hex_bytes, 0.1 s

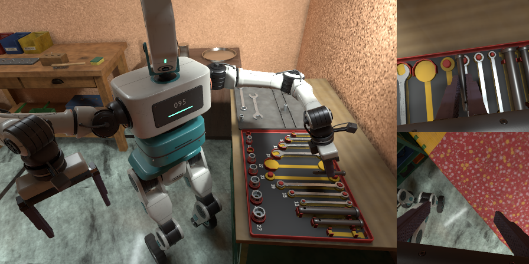R -326 529 348, 0 100 0, -80 0 -60, 128. L 436 692 603, 37 93 -2, -7 0 -100, 13. Base. Camera 787, -3 63 78, 100 5 0

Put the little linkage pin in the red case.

80080080080080080000081295D80D800800800FFE800800800
